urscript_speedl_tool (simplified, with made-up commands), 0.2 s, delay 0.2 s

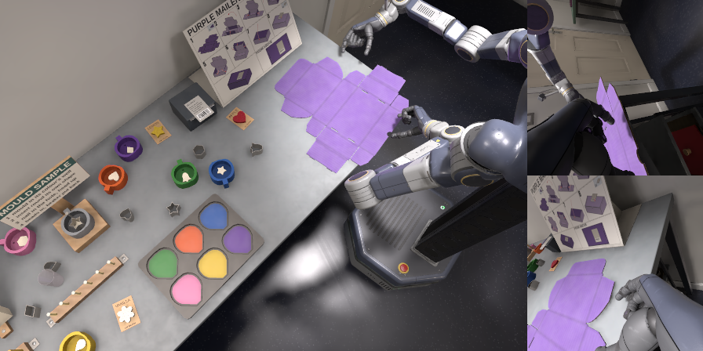R 346 1135 1007, -29 38 -88, -84 34 43, 51, tips 15 2 124, 15 91 125, 6 43 74, -10 40 66, -22 39 60. L 469 1146 690, -67 70 23, -37 -6 -93, 51, tips 15 -2 125, 15 -92 125, 6 -43 75, -10 -41 66, -21 -39 60. Base. Camera 1183, 0 92 40, 100 -1 0

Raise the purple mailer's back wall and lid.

right: speedl(in_tool([0.000, 0.000, 0.000, 0.00, 0.00, 0.00]), a=5)
right: rq_move(121)
right: set_thumb([0.000, 0.000, 0.000])
right: set_index([0.000, 0.000, 0.000])
right: set_middle([0.000, 0.000, 0.000])
right: set_ring([0.000, 0.000, 0.000])
right: set_little([0.000, 0.000, 0.000])
left: speedl(in_tool([0.041, -0.008, 0.039, -0.09, 0.01, -0.08]), a=5)
left: rq_move(120)
left: set_thumb([0.000, 0.000, 0.000])
left: set_index([0.000, 0.000, 0.000])
left: set_middle([0.000, 0.000, 0.000])
left: set_ring([0.000, 0.000, 0.000])
left: set_little([0.000, 0.000, 0.000])
set_base([0.000, 0.000, 0.00])
